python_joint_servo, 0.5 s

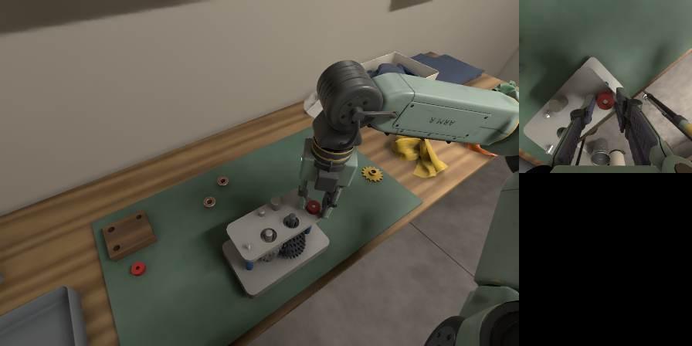R joints 74 106 -62 127 -60 101 105, 549 -32 994, 0 0 -100, -71 -71 0, 34. Torso joints 618. Base. Camera 369 227 1421, 54 -37 -75, -55 -83 1
arm.servo_j([1.295, 1.850, -1.077, 2.222, -1.044, 1.770, 1.838])
arm.gripper.move(0.034)
torso.move(0.618)
base.move(0.000, 0.000, 0.000)

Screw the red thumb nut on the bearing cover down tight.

arm.servo_j([1.295, 1.846, -1.072, 2.220, -1.043, 1.773, 0.705])
torso.move(0.617)
